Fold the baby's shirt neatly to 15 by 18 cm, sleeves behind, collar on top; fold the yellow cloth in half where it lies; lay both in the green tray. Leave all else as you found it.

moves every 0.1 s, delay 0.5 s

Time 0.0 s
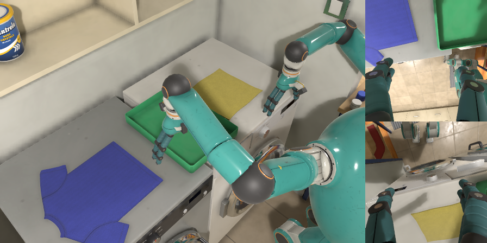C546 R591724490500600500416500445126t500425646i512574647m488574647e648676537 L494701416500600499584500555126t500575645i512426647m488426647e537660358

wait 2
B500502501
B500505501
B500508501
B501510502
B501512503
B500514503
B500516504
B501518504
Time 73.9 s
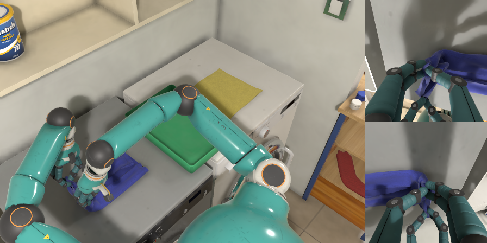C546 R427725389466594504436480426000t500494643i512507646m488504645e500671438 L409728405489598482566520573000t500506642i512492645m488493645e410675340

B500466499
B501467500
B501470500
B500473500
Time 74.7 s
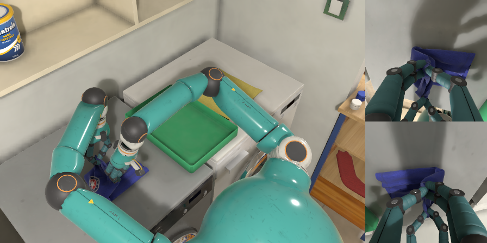C546 R447725410466594503436480426000t500494643i512507646m488504645e519671458 L428727427489598482566521572000t500506642i512492645m488493645e429675361

hold
hold
hold
hold
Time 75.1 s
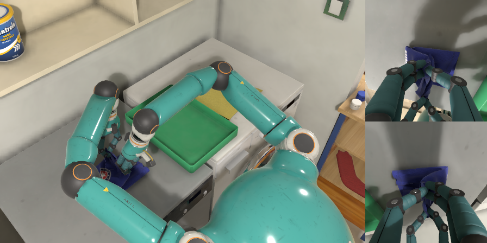C546 R453725417466594503436480426000t500494643i512507646m488504645e527671466 L435727434489598482566521572000t500506642i512492645m488493645e436675369

hold
R502501502499500501500 L501500502499500501500
R504502504497499502500 L503501504498500503500
R505502506496499503500 L505502506497500504500
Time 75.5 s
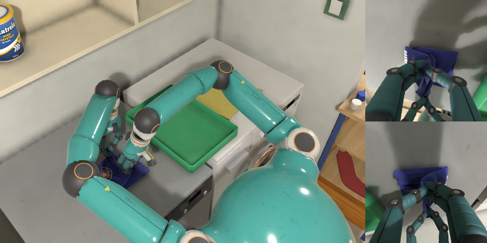C546 R453725418466594504436480426000t500494643i512507646m488504645e528671467 L435728434489598482566520572000t500506642i512492645m488493645e437675370

R505502506496499504500 L505502506496500504500e510495512
R505504506496499505500 L505502506496500504500m500513494e512493514
R506504506496499505500 L505503506496500505500e512496515
R506505507495499505500 L506505507495500506500e514497516
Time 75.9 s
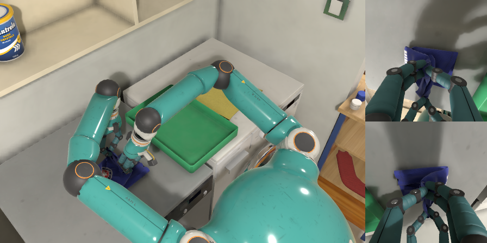C546 R454726418465594502436478426000t500494643i512507646m488504645e528671467 L436728435488598481566522572000t500506642i512492645m488493645e437675371

R506505508494499505500 L505504507495500506500e516495517
R506507508494499505500 L505505507495500506500e516497517
R506507507494498505500 L505506507495500506500e516500518
R506507506495498505500 L505507507495500505500e516501517
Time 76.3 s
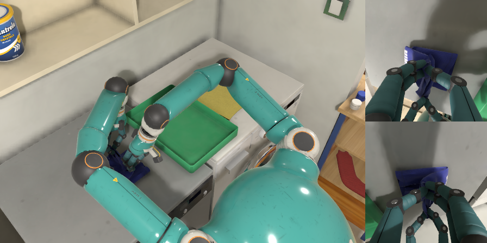C546 R456727421459591496439470427000t500494643i512507646m488504645e533674474 L438729437482595476564530570000t500506642i512492645m488493645e441673376

R506508506496499505500 L505507506495500505500e515502515
R505508505496500505500 L504507505496501505500e513502513
R505508505496500505500 L504508505496501504500e513503512
R504508505496499504500 L504508505496500504500e514503511
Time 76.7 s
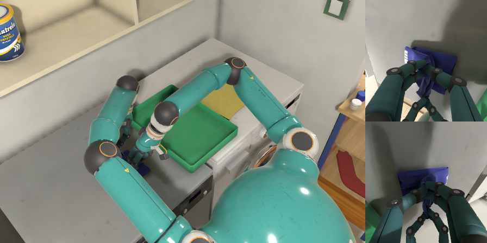C546 R459730424453587487443459429000t500494643i512507646m488504645e540678481 L440731440473591468561542567000t500506642i512492645m488493645e448672383

R504508504496499504500 L503508504497500504500e512503511
R503508504497499504500 L502508504497500504500e512503509
R503508503497499503500 L502508503497500503500e511504509
R503507502498500502500 L502507502498500503500
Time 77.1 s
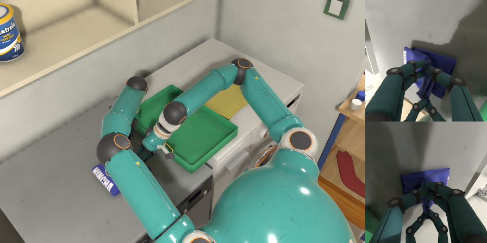C546 R461732426447583482447451431000t500494643i512507646m488504645e547683487 L441734442467587462558550564000t500506642i512492645m488493645e454672390

R502505501498500502500 L501506502498500502500
R501503501
R500501501 L500501500
hold
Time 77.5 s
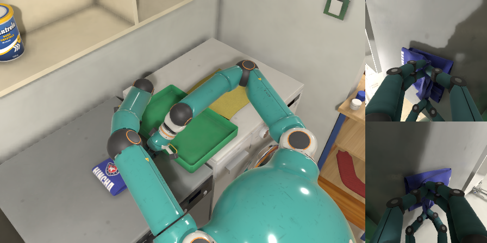C546 R462736428442578476452443433000t500494643i512507646m488504645e552688490 L443738444462582457555557561000t500506642i512492645m488493645e460674395

hold
R500502499500500501500 L500501501500500501500
R500503499 L499503501
R501503499499500501500 L499504500499500501500
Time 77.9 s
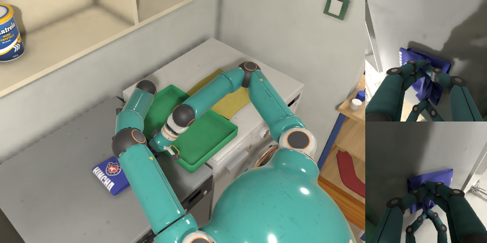C546 R463738428440576474453441434000t500494643i512507646m488504645e555691492 L443740445460580455554560559000t500506642i512492645m488493645e462676398

R501503499 L499503500t500489495i500512495m500511495
R501502500501500499500t500501500i500497499m500501500 L501502501501500499500t500492497i500509497m500508497
R501501501503500497500t500496501i500502500m500505501 L501501502503500497500t500494498i500508497m500507497
R501500501504501496500t500493503i500505501m500508502 L501500502504500497500t500497499i500505498m500504498
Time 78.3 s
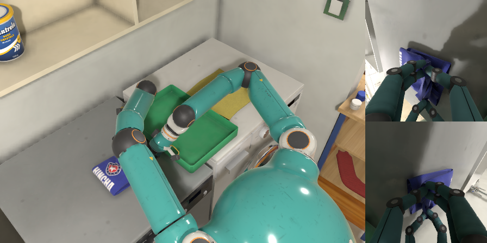C546 R463739428440575474454440434000t500494643i512507646m488504645e555691492 L443740445459580455553560559000t500506642i512492645m488493645e462676398

R502499501504501496500t500491503i500507501m500509502 L502500501504500497500t500504501i500499499m500498500
R502499502504501496500t500493502i500507501m500508502 L502499502504500496500t500510503i500493501m500493501
R501500502504501496500m500505500 L502499502504500496500m500493501
R501500501504501496500t500496500i500504500m500504500 L501500501504500496500t500511502i500490501m500491501
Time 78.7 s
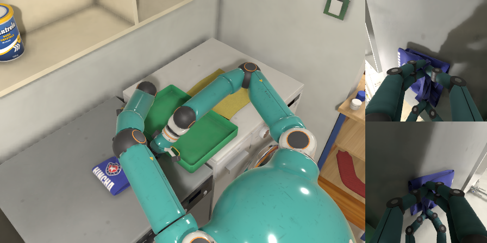C546 R463739428440576474453441434000t500494643i512507646m488505645e555692492 L443741445460580456554560560000t500506643i512492646m488492646e462677398

R501500501504501496500m500503500 L501500501505500496500t500505500i500495500m500495500
R501500501504501496500t500496500i500504500m500504501 L502500502504500496500t500505500i500495500m500494500
R502500501504500496500m500504500 L502500502504500496500
R502500502504500496500t500496500i500504500m500505500 L502501502504501496500t500505500i500495500m500495500
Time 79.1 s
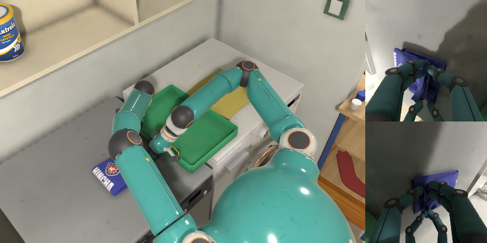C546 R464739429444581480449448431011t500485646i512514647m488513647e552689491 L444741446464585461557553563006t500512645i512488646m488489646e460675396

R501499502504501496500m500503500 L501500501504500496500
R501499501504501496500t500495500i500504500m500505500 L501500502504500496500t500505500i500495500m500495500
R501500501504501496500t500497500m500503500 L502500502504500496500
R501500502504501497500t500495500i500505500m500505500 L502500501504500496500t500505500i500495500m500495500
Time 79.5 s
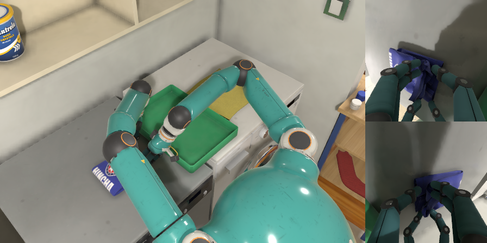C546 R465739429448584485446455429018t500482646i512517647m488517647e549686489 L444741447469589466559546566020t500519645i512482647m488482646e457674393

R501500501504501497500t500497500i500503500m500503500 L501500501504500497500
R502500501504501496500t500495500i500505500m500505500e494491494 L501500502504500497500t500505500i500495500m500495500
R502500501504501496500 L501500502504500496500
hold
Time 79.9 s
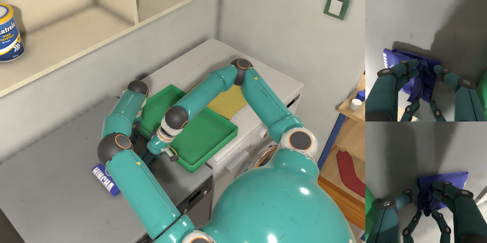C546 R466739430454589492442463427028t500477646i512522647m488522647e547684487 L446741448475593472562538569032t500525646i512476647m488476647e454673391

hold
hold
R499497500501500499500 L501498500501500499500
R499494500502500498500 L500494499502500498500
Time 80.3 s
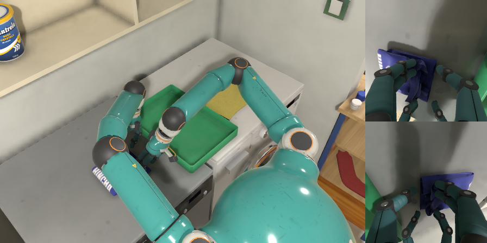C546 R466739431459591498439471426037t500472646i512527647m488526647e544681485 L446741449480595478564530571042t500530646i512471647m488471647e452673388

R499492499502500497500 L499492499503500498500
R500492499502500497500 L500492499503500497500
R499492499503501497500 L499491499503500497500
R498492498504501497500 L499492498504500497500
R498493498504501496500 L499493497504500496500
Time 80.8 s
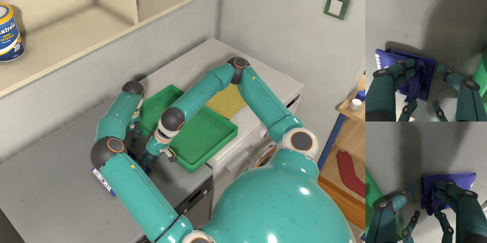C546 R466739431460592500439473426041t500471646i512528647m488528647e543680483 L447741449482596480564527571044t500532646i512470647m488470647e451673387

R497493497504501496500 L497493496504500496500
R494494495504500496500 L495494494504500496500
R491495492504500496500 L493495491504500496500e490494484
R489496489504501496500 L491496489503500495500
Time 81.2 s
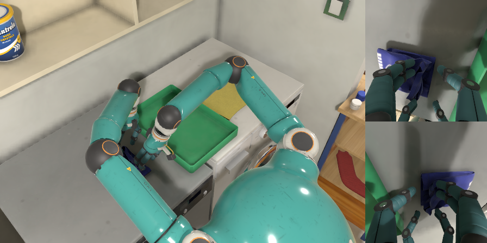C546 R466736431464593503437479425041t500471646i512528647m488528647e541677481 L446737449485598484565522573045t500532646i512470647m488470647e448671384

R488496488504501497500 L489496488503500496500
R488497489503501497500 L489498488503500496500
R490498491503501498500 L492498490502500497500
R494499494502500499500 L495499494501500498500
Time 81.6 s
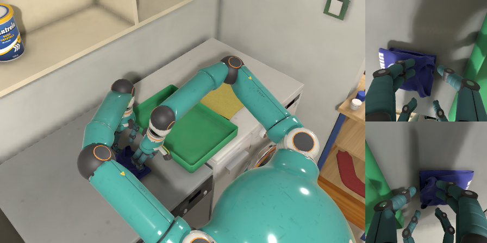C546 R465732430470595509435487425041t500471646i512528647m488528647e536674476 L445734447491599490566513574045t500532646i512470647m488470647e444669378

hold
hold
hold
R504499503500498500500 L501498500500498500500
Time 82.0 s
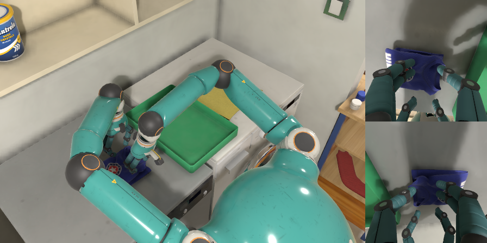C546 R460731426475596515434494425041t500471646i512528647m488528647e528672468 L442733443496600495567506574045t500532646i512470647m488470647e439668370

R507497507501496499500 L502496500501496500500t500499500
R509496509501495499500 L503495500501495500500
R511496509501494499500 L504495500500494500500i500501500m500501500
R513495511501493498500e513495510 L504495500500493500500
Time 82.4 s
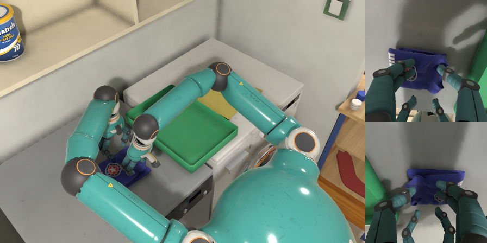C546 R458731424476596517434497425041t500471646i512528647m488528647e526671465 L440732440499600497567503574045t500532646i512470647m488470647e438669367

R514495512501493498500e514494510 L505494500501492500500t500499500
R515495513502492498500 L506494500501491500500
R516495514502491497500 L507494500501491500500i500501500
R517496516502491497500 L508495501501491500500m500501500
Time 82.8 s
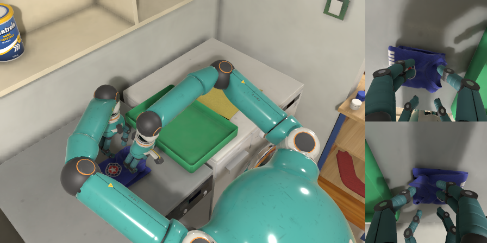C546 R461730426476596517438498422041t500471646i512528647m488528647e529671468 L441731440499600497563502578044t500531646i512470647m488470647e438668367

R519496517502491497500 L509495501501490500500t500499500
R520497518501490497500 L510496500501489500500i500501500m500501500
R521498518501488497500t500501500i500499500m500499500 L511498500501488500500
R523500520502486496500e526501515 L512499501501486499500t500499500i500501500m500501500
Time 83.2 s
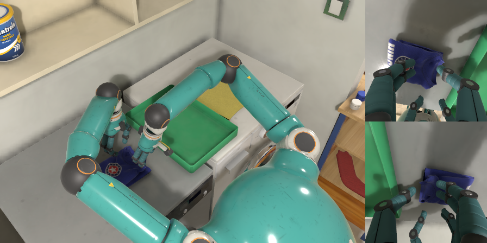C546 R467727431477596516447502415041t500471646i512528647m488528647e535669473 L443728441499600498553502585043t500530646i512470647m488470647e439666367

R525501522501485495500e529501515 L514500501500484499500
R527501524501484495500 L516500501500483500500t500499500i500501500m500501500
R528501525501484495500t500501500i500499500m500499500 L518500501500483500500
R527501524501484494500 L519500501500483500500t500499500i500501500m500501500
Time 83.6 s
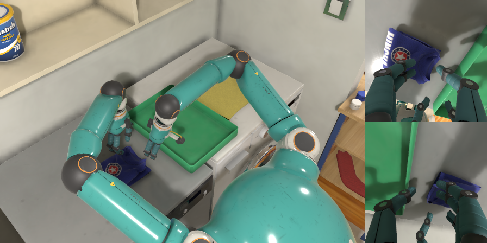C546 R475726439479596515460506408041t500471646i512528647m488528647e543670480 L447726441499600500539501592041t500530646i512471647m488471647e440664366

R526501524501483494500 L520500501500483500500e509490504
R525502522501483494500 L521500501500483499500t500496499i500504499m500503499
R524501520501483494500t500501500i500499500m500499500 L521500501500483500500t500499500i500501500m500501500
R520501518501484494500 L520500501500484500500i500501500m500501500
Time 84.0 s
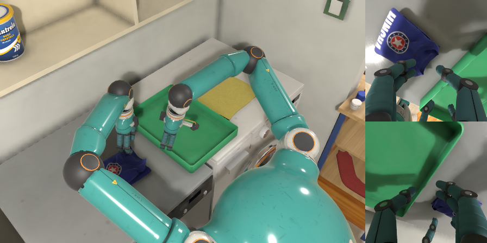C546 R486726449481597513483510402039t500471646i512528647m488527647e556671487 L453726441500600500517500599039t500529646i512472647m488472647e442662367

R517501516501484494500 L520500501500484500500t500500501
R516501514501484494500 L520500501500484499500m500501500
R514500513500485494500t500501500i500499500m500499500e512498500 L520500501500484499500t500499500i500501500m500500501
R513500512500485494500e510499500 L519501501500485500500m500501500
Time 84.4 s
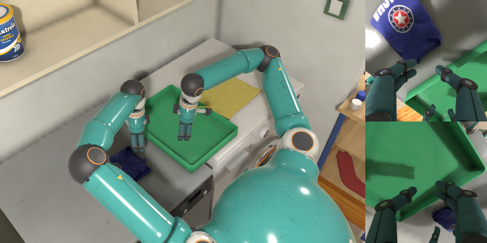C546 R497726458486598510506511401038t500472646i512527647m488527647e569674492 L461726442500600500494500600038t500528646i512473647m488473647e445658369

R512500512501486494500 L518501501500485500500e505500506
R511501510501486495500 L519500501500486500500e504501506
R510501509501487495500 L517501500500487500500
R509500508501488495500 L517501501500488500500e505500506
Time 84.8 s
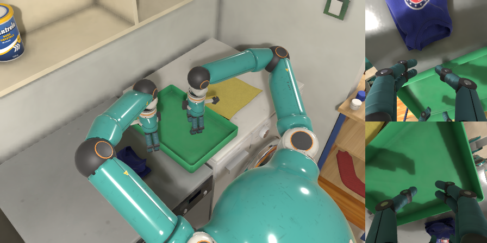C546 R506727467493599509534511407036t500473646i512526647m488526647e577676494 L471726442500600500466500594035t500526646i512474647m488474646e449655371

R508500507500489495500t500501500i500499500m500499500 L516501501500488500500i500501500m500501500e502504507
R506501506500489496500 L514501501500489499500
R505501505501490496500 L514501501500490499500
R504500504501491496500 L513501500500491500500
